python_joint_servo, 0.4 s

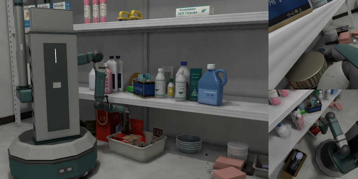R joints 94 70 114 -74 76, 56 -563 331, 53 -74 -42, -82 -58 -2, 73, tips 13 3 124, 21 90 125, 3 92 125. Torso joints 202. Camera -1731 359 807, 86 -49 -15, -49 -87 0
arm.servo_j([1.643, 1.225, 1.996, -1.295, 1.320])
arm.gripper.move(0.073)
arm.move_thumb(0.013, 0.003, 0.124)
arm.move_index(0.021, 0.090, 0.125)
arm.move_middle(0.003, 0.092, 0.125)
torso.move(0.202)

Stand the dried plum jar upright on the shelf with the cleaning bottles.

arm.servo_j([1.690, 1.126, 2.230, -1.383, 1.235])
arm.gripper.move(0.058)
arm.move_thumb(0.017, 0.040, 0.119)
arm.move_index(0.020, 0.066, 0.123)
arm.move_middle(0.004, 0.079, 0.124)
